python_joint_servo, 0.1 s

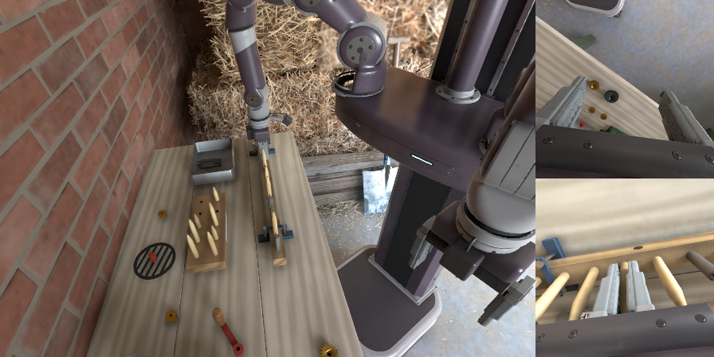R joints 51 45 28 114 0 -6 -24, 234 -407 78, 0 0 -100, 46 89 0, 12. L joints 12 1 30 122 0 26 -12, 322 245 274, 0 0 -100, 0 100 0, 94. Torso joints 806. Base. Camera 624 290 684, -37 -65 -67, -83 56 -9
right.servo_j([0.898, 0.786, 0.488, 1.981, -0.002, -0.110, -0.414])
right.gripper.move(0.012)
left.servo_j([0.215, 0.020, 0.530, 2.132, -0.001, 0.459, -0.214])
left.gripper.move(0.094)
torso.move(0.806)
base.move(0.000, 0.000, 0.000)

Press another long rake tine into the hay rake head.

right.servo_j([0.899, 0.783, 0.486, 1.983, -0.012, -0.105, -0.405])
right.gripper.move(0.000)
left.servo_j([0.216, 0.020, 0.529, 2.133, -0.001, 0.460, -0.215])
